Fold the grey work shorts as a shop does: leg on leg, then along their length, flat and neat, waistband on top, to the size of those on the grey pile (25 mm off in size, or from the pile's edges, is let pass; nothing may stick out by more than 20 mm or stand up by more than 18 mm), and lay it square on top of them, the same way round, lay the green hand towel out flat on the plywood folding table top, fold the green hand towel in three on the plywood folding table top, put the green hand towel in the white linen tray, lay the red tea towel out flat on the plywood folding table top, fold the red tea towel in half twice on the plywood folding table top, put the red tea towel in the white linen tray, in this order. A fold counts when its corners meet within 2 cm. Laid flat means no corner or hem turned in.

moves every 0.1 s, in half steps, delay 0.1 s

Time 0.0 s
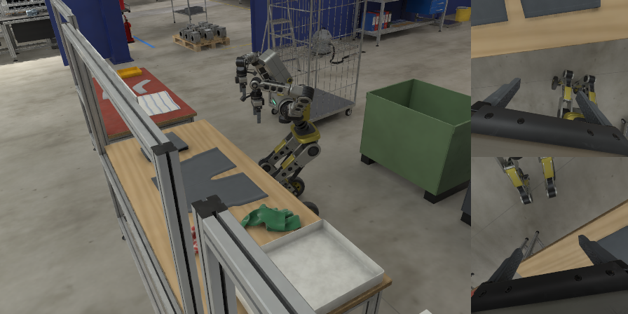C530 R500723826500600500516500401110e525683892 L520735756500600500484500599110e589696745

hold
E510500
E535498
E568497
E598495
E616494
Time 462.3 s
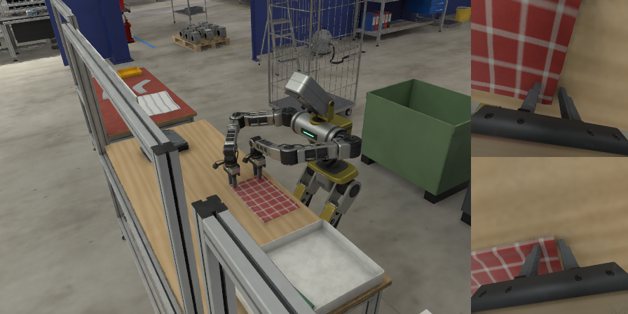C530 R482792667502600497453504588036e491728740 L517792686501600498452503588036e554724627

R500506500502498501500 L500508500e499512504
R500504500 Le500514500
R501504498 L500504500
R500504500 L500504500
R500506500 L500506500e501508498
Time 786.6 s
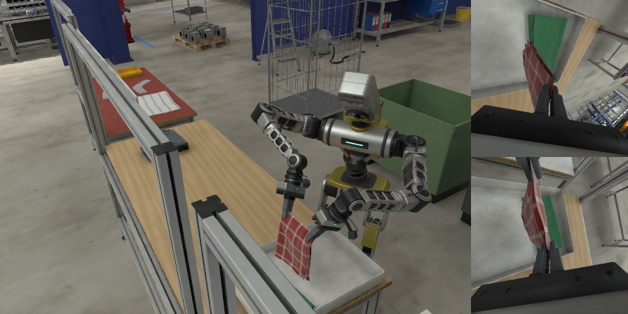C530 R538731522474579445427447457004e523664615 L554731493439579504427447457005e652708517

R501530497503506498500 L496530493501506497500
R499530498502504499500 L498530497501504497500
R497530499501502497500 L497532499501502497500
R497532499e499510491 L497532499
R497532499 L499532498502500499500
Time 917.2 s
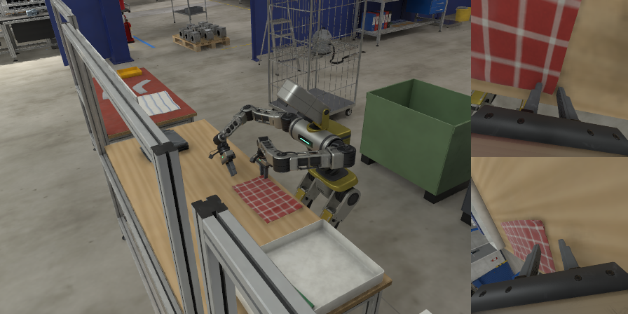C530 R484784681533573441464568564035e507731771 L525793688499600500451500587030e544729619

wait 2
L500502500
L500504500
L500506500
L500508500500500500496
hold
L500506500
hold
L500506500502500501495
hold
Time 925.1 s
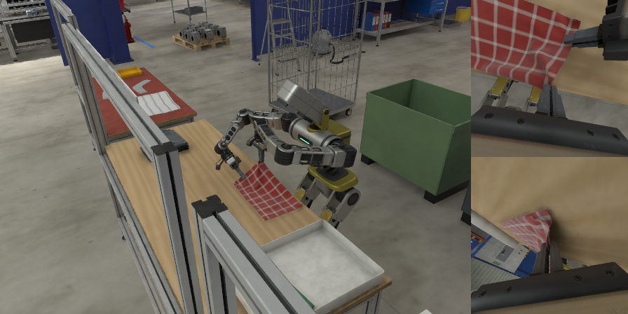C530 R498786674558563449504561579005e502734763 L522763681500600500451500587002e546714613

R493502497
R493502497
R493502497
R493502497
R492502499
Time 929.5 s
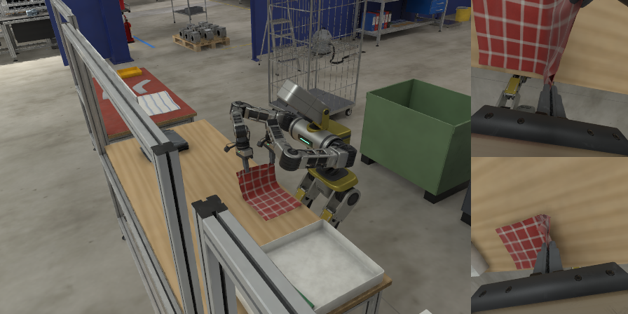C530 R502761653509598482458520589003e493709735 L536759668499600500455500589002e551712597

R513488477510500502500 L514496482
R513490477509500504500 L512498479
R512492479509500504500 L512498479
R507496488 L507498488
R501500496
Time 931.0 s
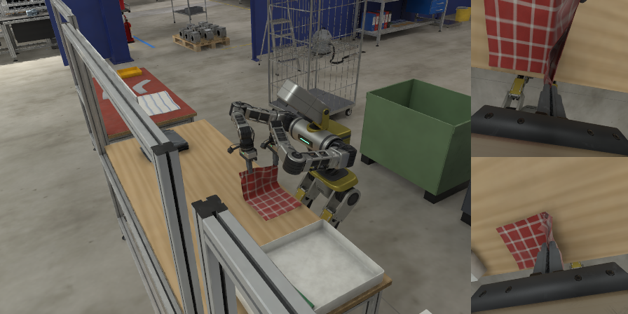C530 R506758646507599492458510590003e493705722 L540757662499600501456499590002e554712591

R512500475506496500500 L513502477
R511502476504496501500 L512502479502496501500
R512502479504494501500 L512500481
R513500477506494502500 L514500480502498501500
R511500476506496502500 L512502479503496499500
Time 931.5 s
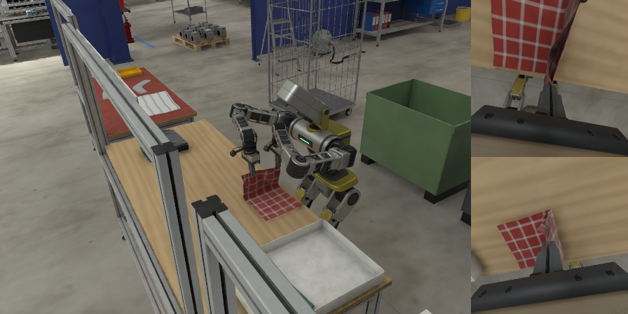C530 R510758640506600497454506589003e494704713 L543758656498600503453496588002e558713584

R511500476506496502500 L512502481
R511502476506496502500 L512500481502498501500
R512502479504496501500 L512500481502498501500
R507500488502498501500 L509500488
hold
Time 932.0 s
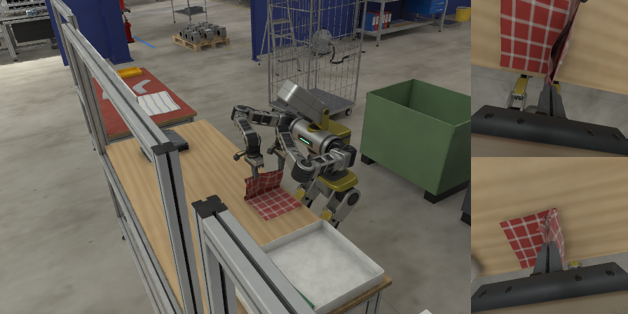C530 R513759634505600502450500587003e496703703 L546758651497600505451494587002e562715578

hold
L500500500500498500500
hold
hold
hold
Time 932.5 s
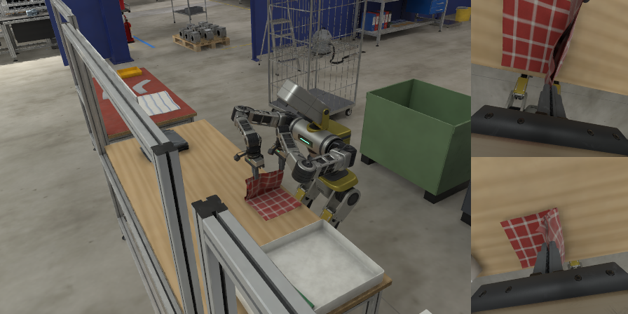C530 R513759634505600503450500587003e496703703 L547758650497600505450494587002e563715578

hold
R497500501 L499500502500502500500 B500500502
R497500503 B500500505
R499500504502502501500 L499500504 B500500508
R498500506 L499500504501502498500 B500500510
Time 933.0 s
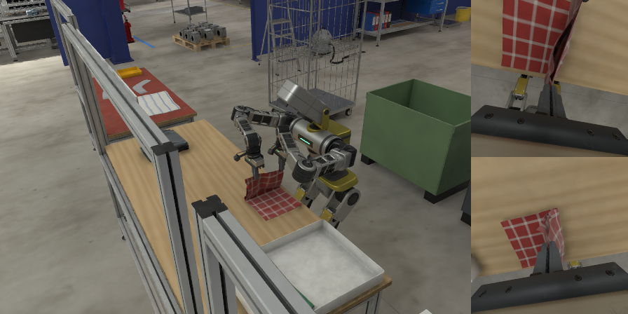C530 R513759633505600503450500586003e496703703 L547758650497600505450494587002e563715578

R494500509500502500500 L498500506 B500500512
R493500512500504500500 L497502507500504500500 B500500513
R492500514500504500500 L496502509500506500500 B500500515
R491500516500504500500 L495500511500506500500 B500500517
R490500517500506500500 L495500511500506500500 B500500519
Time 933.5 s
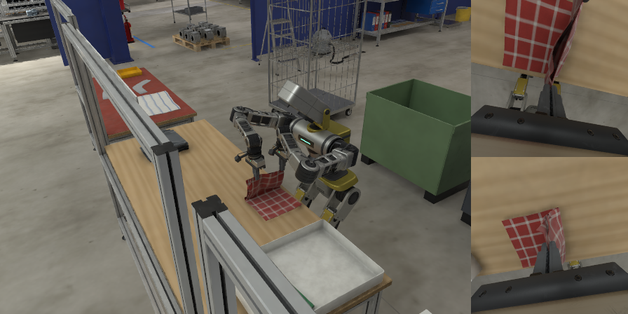C530 R514759632505600503448500586003e494703700 L547758649497600505449494586002e567715577

R489500519500508500500e497492521 L494500513500506500500 B500500520
R488500521500508500500 L493500514500506500500 B500500521
R486498524500506500500 L492500516500508500500 B500500522
R485498524500506500500 L492500516500508500500 B500500523
R485500526500508500500 L491500516501508498500 B500500523
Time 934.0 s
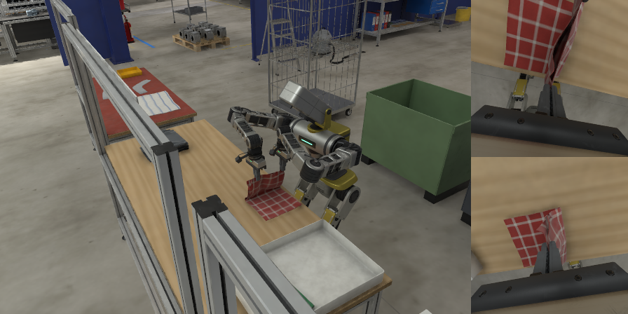C530 R515759630505600503447500585003e491702698 L548758648497600505448494585002e572715578

R485500526502510501500 L493500517501510498500 B500500523
R484500527502510501500 L491500518500510500500 B500500523
R485500528500508500500 L491500518500508500500 B500500523
R484500528500508500500 L491500518500508500500 B500500522
R485500526500508500500 L492500516500508500500 B500500521
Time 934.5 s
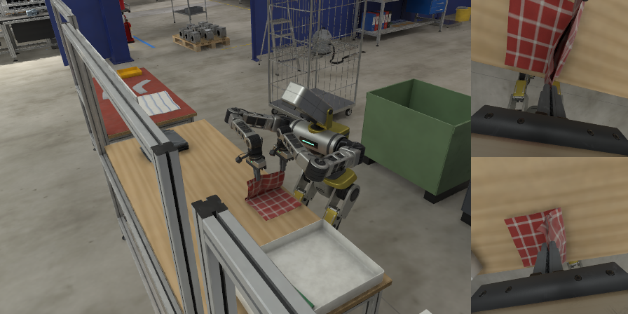C530 R515759630505600503447500585003e487702696 L548758648497600505447494585002e577715580

R484500526500508500500 L491500516500508500500 B500500520
R485500524500508500500 L491500516500510500500 B500500518
R488500523502508501500 L492500514500508500500 B500500517
R487500523502508501500 L493500515500506500500 B500500515
R489500520500506500500 L494500513501506498500 B500500513
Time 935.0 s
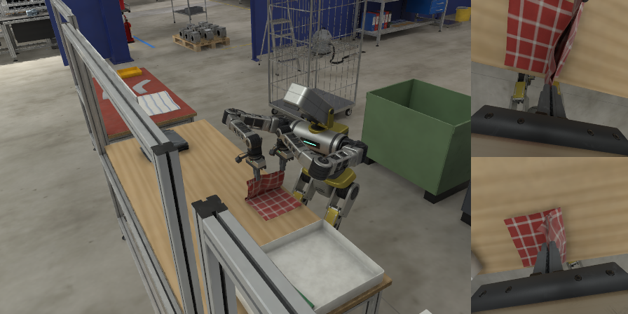C530 R515759631505600503447500585003e484703695 L548758648497600505448495585002e581715582

R489498517500506500500 L493500512501506498500 B500500511
R490500515500504500500 L494500511500506500500 B500500509
R491500514500504500500 L496500507500504500500 B500500507
R494500510500504500500 L498500506500504500500 B500500505
R495500509 L498500506
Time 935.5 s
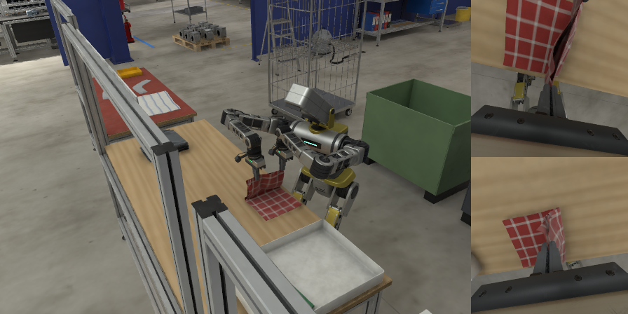C530 R514759632505600503448500586003e482704696 L547758649498600505449495586002e582714584

R496500507500502500500 L498500506500502500500
R498500506 L499500504
R497500503 L500500503500502500500
hold
L500500500
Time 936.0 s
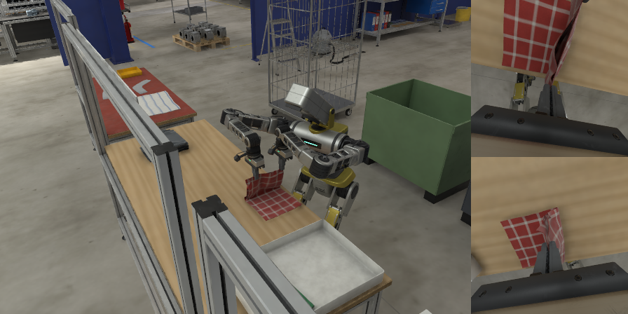C530 R513759633505600503450500586003e482704698 L547758650497600505450495587002e581714585

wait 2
R500500500 L500500500
R501502498502500501500 L501502498
R505506491505500504500 L505508491504500501500
R509512484509500505500 L509514484506500502500
R510514482510500506500 L511516481506500502500
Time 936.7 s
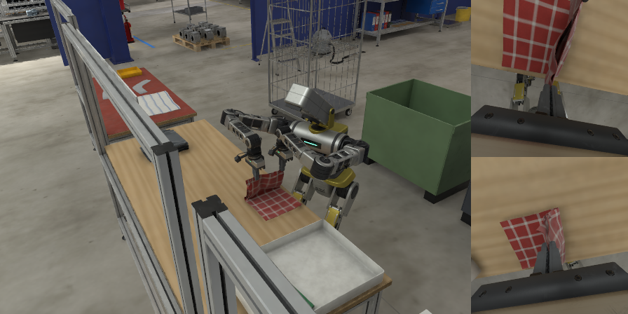C530 R514760632503600505450497586003e482704696 L547759649497600507451493587002e582715583

R509514484509500505500 L512516484506500502500
R509514484509498505500 L510514482505500504500
R510514482508500507500 L510516482506500505500
R510514482508500507500 L512516484507500504500
R509514484509500505500 L512516484506500502500
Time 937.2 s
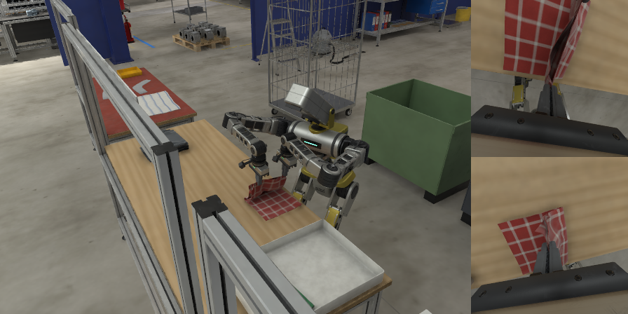C530 R517763628499599513450488586003e485703685 L550763644493599511451487586002e589720576

R509516484510500506500 L510516482506500502500
R509516484509500508500 L510516482506500502500
R510514482508498507500 L512516484506500502500
R509514484509498505500 L512518484506500502500
R509516484510500506500 L510518482507500504500
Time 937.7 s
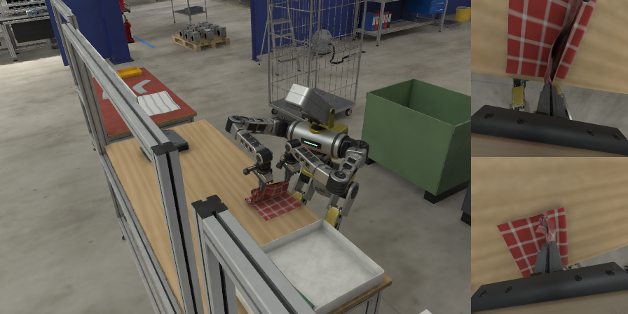C530 R520768623492597523450477584003e489704674 L553768639490598518451480585002e597726571

R509516484510500506500 L509516484509500505500
R509516484510500506500 L510516485507500504500
R507516485510500506500 L510516485507500504500
R507518485510498506500 L509518487507500504500
R509518484510498506500 L509518487507500504500
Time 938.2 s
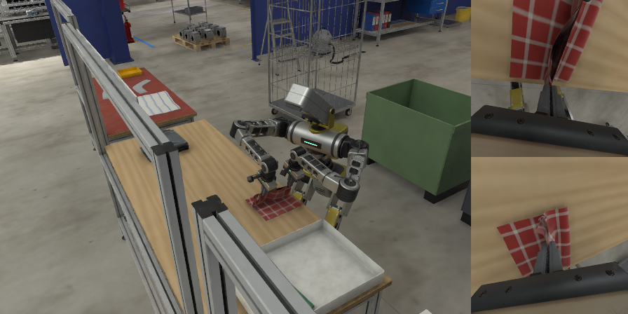C530 R522772618487594533452465581003e495706664 L556773635486596525452471583002e607732566

R509516484510500506500 L510516485507500504500
R507516485512500508500 L512516486507500504500
R507516485512498508500 L510516485509500505500
R507516485510498506500 L510518485507500504500
R509516484510500506500 L510516485507500504500
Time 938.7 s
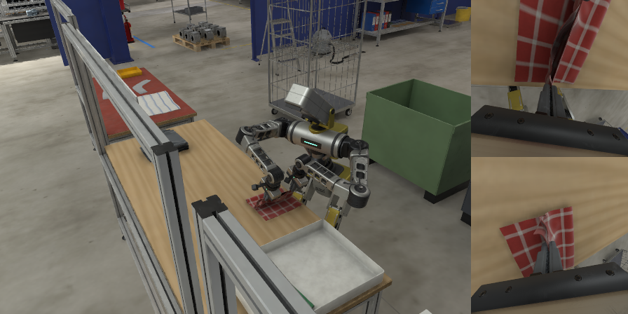C530 R524777614481588543454454576003e503710654 L558777630482593532454463580002e617738563

R507516485510500506500 L510516485507500504500
R510518485510498506500e536512470 L510516485506500502500
R509518484512498508500e543506471 L507516485506500502500
R509516484512500508500e546512468 L509518484506500502500
R507512485508500507500e538510475 L507516485505500504500
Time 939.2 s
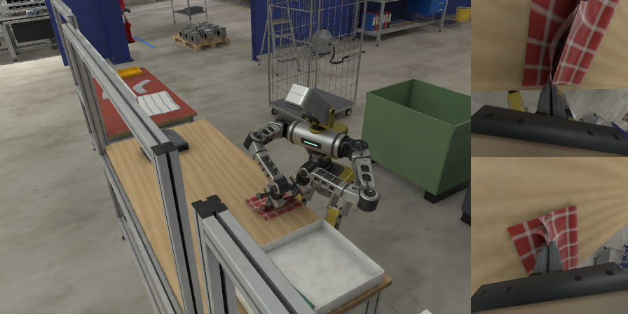C530 R527782610476582552457443570003e513714645 L561782626479590538455457578002e628742562

R504506493505498504500e518506492 L505508494
Re504504498
R500500500500500500500
R500500500
hold
R500502497 L500502497501500498500
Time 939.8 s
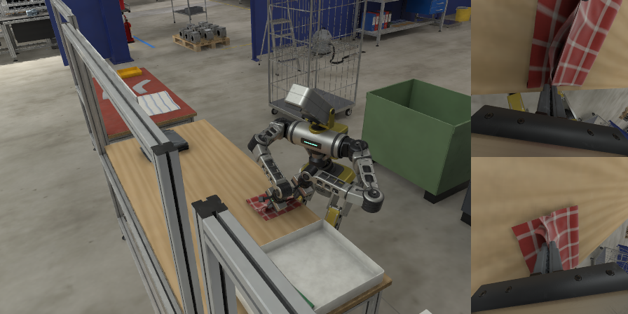C530 R528783608473580554458440568003e518716642 L562783625477589539455455577002e632744562

R502502491502500501500 L500502494503500500500
R502502489 L501504493
R502502489504500501500 L502504494503500500500
R502504489 L501504496503502500500
R502506489503500503500 L500504494
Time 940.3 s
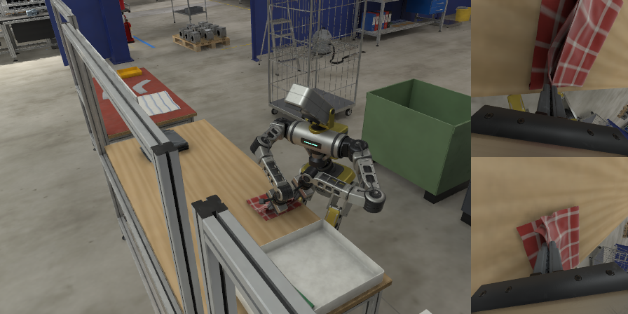C530 R528784606473578556458438566003e521718640 L562784624477588541456453577002e634744562

R502506489 L501506493
R502504489503500500500 L502508494
R501506490 L501508496
R501508490503500500500 L500508494
R501506493
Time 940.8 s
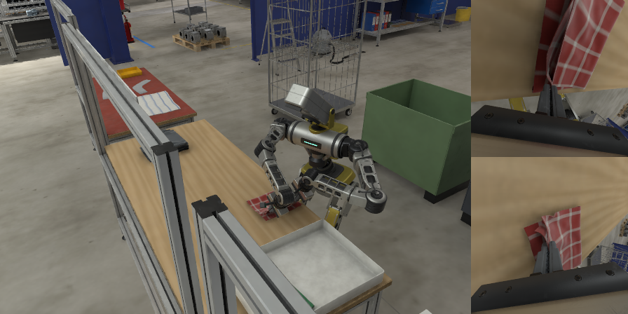C530 R529786603473577558458437565003e525721638 L562786622477588541456453577002e635745562

hold
R500500500500498500500
hold
hold
R498492509496500499500 L499492510498500499500
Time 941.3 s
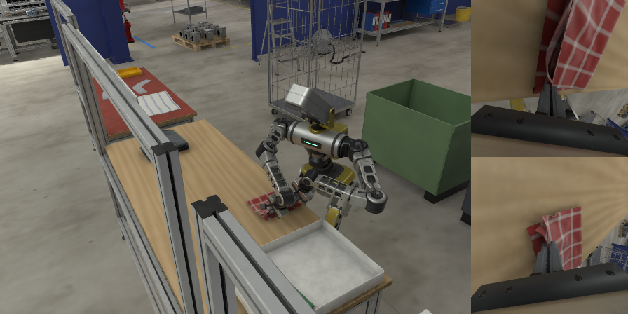C530 R529786602473577558458436564003e527723637 L562786621477588541456453577002e635745562

R496484517491500495500 L497484519496500499500
R496478520488502495500 L494480522494500498500
R494478519490502496500 L494480522494500498500
R493478518491500495500 L494480519494500498500
R491480519490500494500 L493480518494500498500
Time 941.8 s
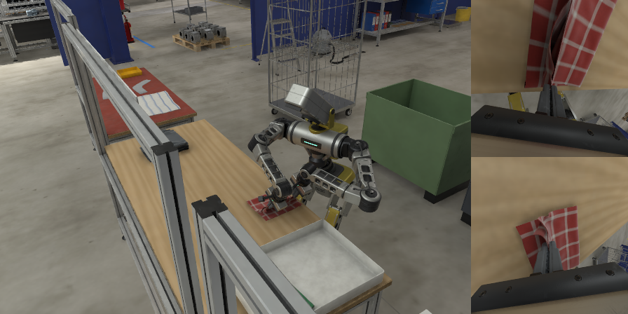C530 R528782607476582552456443570003e518715642 L560782626479590537455457579002e629743562

R490480518488502492500 L491480519494500495500
R490478518488502492500 L491478519492500493500
R491478516487502494500 L491478516491500495500
R491478516487500494500 L493480518491500495500
R490478515488500492500 L493480518493500496500
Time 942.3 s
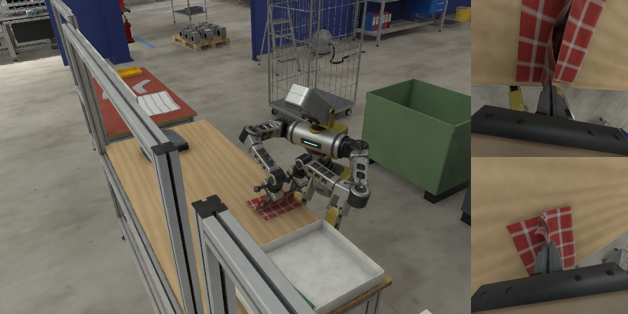C530 R526776612481589542454455576003e507708651 L558776631482594530453465581002e618738563

R490478515488500492500 L491480516493500496500
R490478515488502492500 L491480516494500495500
R490478515488502492500 L491480516492500493500
R490480518488500492500 L490480518491500495500
R490480518485500493500 L491480519491500495500
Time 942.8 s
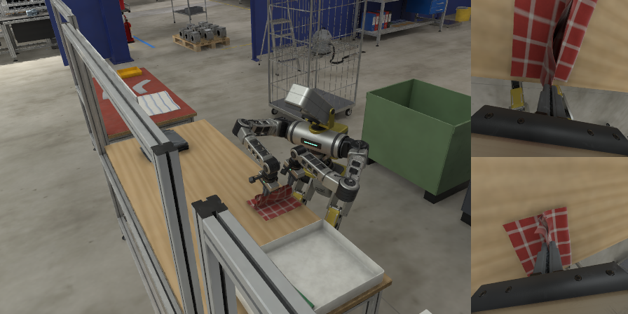C530 R523770616488594531451467581003e499703661 L555770635487597522452474584002e606732566

R488480516487502494500 L491482519494500495500
R489480519490502494500 L490482518494500495500
R489482519490500494500 L491482519493500496500
R489482519490500494500 L490482521493500496500
R489482519490500494500 L490482521494502495500
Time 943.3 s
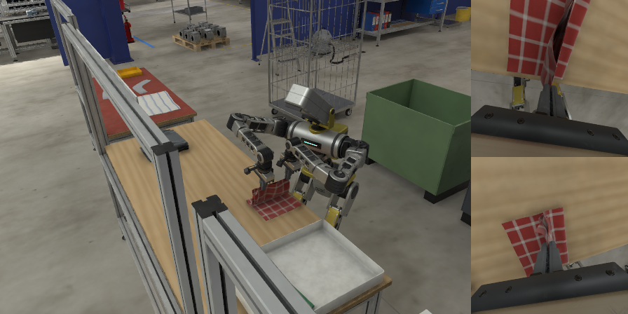C530 R520765621494598520450479584003e492700673 L553765641491598515451482585002e596725571

R489482519488500492500 L489482519494502495500
R489482519488502492500 L489484519494500498500
R489482519490502494500 L490484521493500496500
R489484519490500494500 L490484521493500496500
R487486518490500494500 L490486521493500496500
